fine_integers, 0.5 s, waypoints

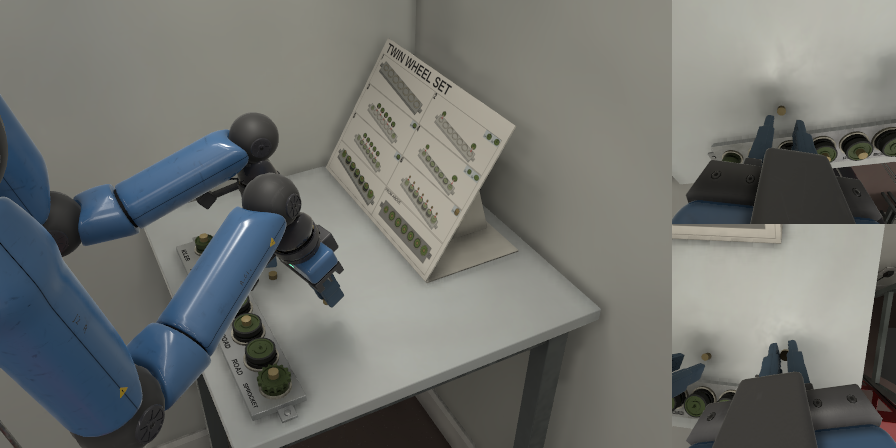R 496 8 879, 37 6 -93, 17 -99 0, 14. L 467 171 858, 0 0 -100, -43 -90 0, 29. Base. Camera 131 -712 1596, 38 71 -59, 87 -49 -4
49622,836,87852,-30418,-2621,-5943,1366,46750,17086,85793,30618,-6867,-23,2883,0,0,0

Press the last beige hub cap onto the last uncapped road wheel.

39392,37,87405,-30237,-3546,-5906,0,47182,17392,84580,30659,-6873,37,2883,-10,-1,-1
